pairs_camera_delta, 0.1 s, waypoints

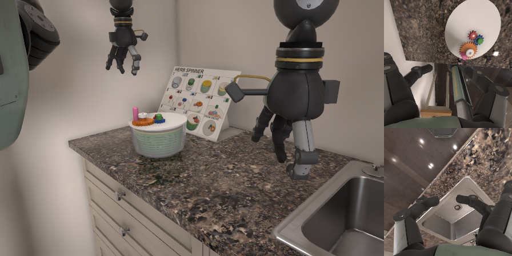R 143 60 408, 1 95 32, -1 -32 95, 30, tips 0 -25 129, 23 103 129, 0 22 131, -23 102 130. L -224 -197 942, 2 95 32, 69 21 -69, 60, tips 0 40 137, 23 -103 129, 0 -38 139, -23 -102 129. Base. Camera 386, -2 -95 -31

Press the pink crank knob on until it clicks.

done
